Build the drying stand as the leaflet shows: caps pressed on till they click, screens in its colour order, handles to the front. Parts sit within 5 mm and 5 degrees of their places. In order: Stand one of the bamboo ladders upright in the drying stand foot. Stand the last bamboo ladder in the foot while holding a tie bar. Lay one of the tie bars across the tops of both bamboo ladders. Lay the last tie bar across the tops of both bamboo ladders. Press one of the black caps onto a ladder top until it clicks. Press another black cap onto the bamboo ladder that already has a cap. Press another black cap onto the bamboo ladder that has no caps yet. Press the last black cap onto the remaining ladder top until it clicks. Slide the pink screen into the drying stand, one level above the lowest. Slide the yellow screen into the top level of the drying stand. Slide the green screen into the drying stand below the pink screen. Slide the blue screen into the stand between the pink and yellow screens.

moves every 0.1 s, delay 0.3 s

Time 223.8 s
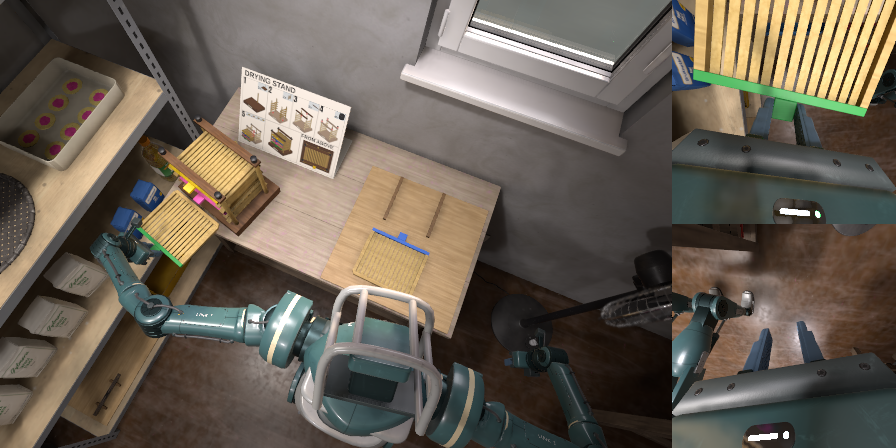C569 R650844257490599497599510489036e644746199 L348813347519595524578500438029e390743282

L513504517
L514502518500500500500
L516500519
L517500522500500500500
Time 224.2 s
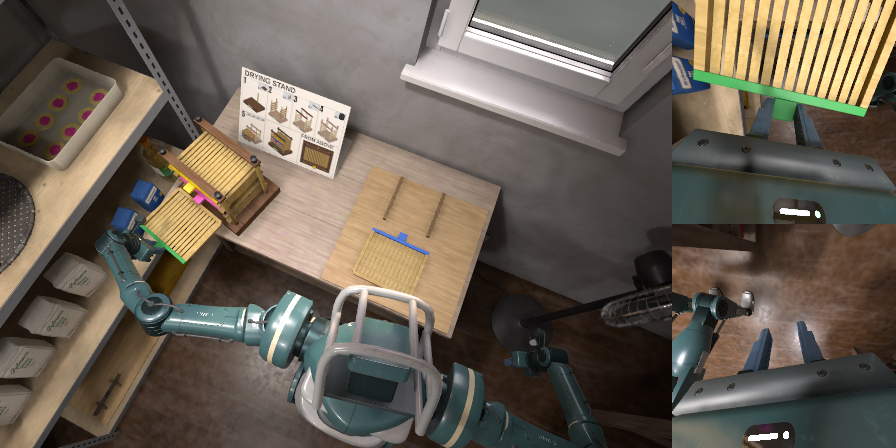C569 R650844257490599497599510489036e644746199 L352814351518595524579500439029e390743284

L520500525
L524501530
L525501531
L524501530
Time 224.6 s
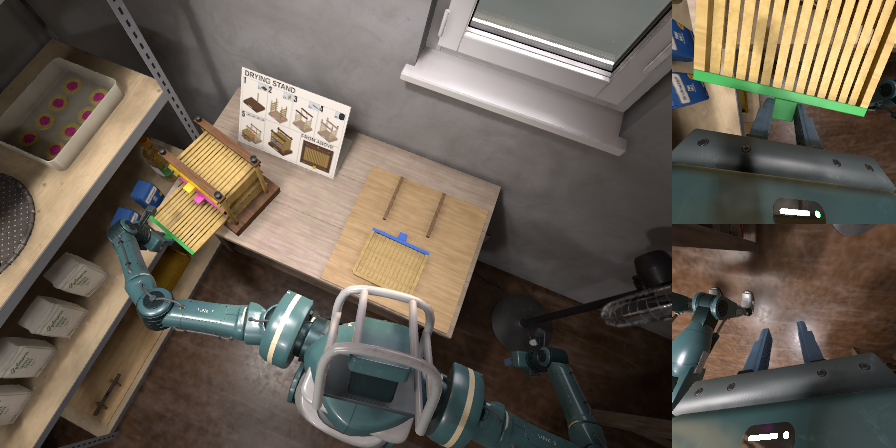C569 R650844257490599497599510489036e644746199 L359815360518595524579500439029e391742288

L519501524
L515501519
L512501514
L510502512
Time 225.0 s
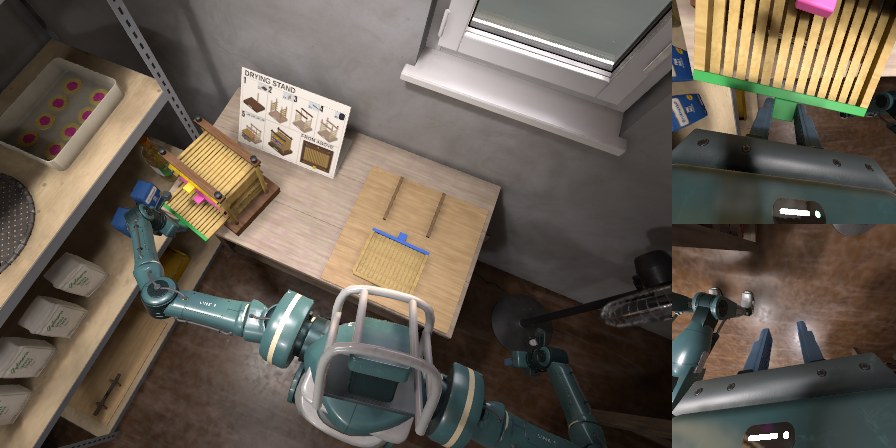C569 R650844257490599497599510489036e644746199 L368816372518596524579500439029e392743295

L507501508
L503501504
L501500502
hold
